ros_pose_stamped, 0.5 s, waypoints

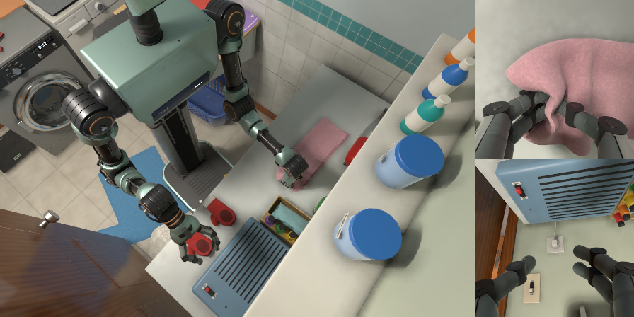R 510 -261 1143, 77 0 -64, 0 100 0, 45, tips 0 -32 145, 12 31 146, -12 30 146. L 503 205 876, -2 18 -98, -12 98 18, 2, tips 0 8 142, 12 -11 145, -12 -10 144. Base. Camera 605 -218 2033, -27 25 -93, 69 72 0
right_pose: {position: {x: 0.5103, y: -0.2611, z: 1.1435}, orientation: {x: 0.000, y: 0.907, z: 0.000, w: 0.422}}
right_gripper: {position: 0.0453}
right_thumb: {thumb_x: 0.0000, thumb_y: -0.0320, thumb_z: 0.1452}
right_index: {index_x: 0.0115, index_y: 0.0306, index_z: 0.1465}
right_middle: {middle_x: -0.0115, middle_y: 0.0301, middle_z: 0.1464}
left_pose: {position: {x: 0.5033, y: 0.2047, z: 0.8760}, orientation: {x: 0.061, y: -0.994, z: -0.089, w: 0.004}}
left_gripper: {position: 0.0018}
left_thumb: {thumb_x: 0.0000, thumb_y: 0.0082, thumb_z: 0.1422}
left_index: {index_x: 0.0115, index_y: -0.0115, index_z: 0.1446}
left_middle: {middle_x: -0.0115, middle_y: -0.0099, middle_z: 0.1443}
base: {forward: 0.0000, left: 0.0000, turn_left: 0.000}

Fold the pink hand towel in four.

right_pose: {position: {x: 0.5103, y: -0.2610, z: 1.1436}, orientation: {x: 0.000, y: 0.907, z: 0.000, w: 0.422}}
right_gripper: {position: 0.0454}
right_thumb: {thumb_x: 0.0000, thumb_y: -0.0321, thumb_z: 0.1452}
right_index: {index_x: 0.0115, index_y: 0.0310, index_z: 0.1468}
right_middle: {middle_x: -0.0115, middle_y: 0.0311, middle_z: 0.1461}
left_pose: {position: {x: 0.5023, y: 0.2121, z: 0.8801}, orientation: {x: 0.062, y: -0.994, z: -0.086, w: 0.004}}
left_gripper: {position: 0.0000}
left_thumb: {thumb_x: 0.0000, thumb_y: -0.0088, thumb_z: 0.1330}
left_index: {index_x: 0.0115, index_y: 0.0028, index_z: 0.1386}
left_middle: {middle_x: -0.0115, middle_y: 0.0038, middle_z: 0.1381}
base: {forward: 0.0001, left: 0.0002, turn_left: 0.000}
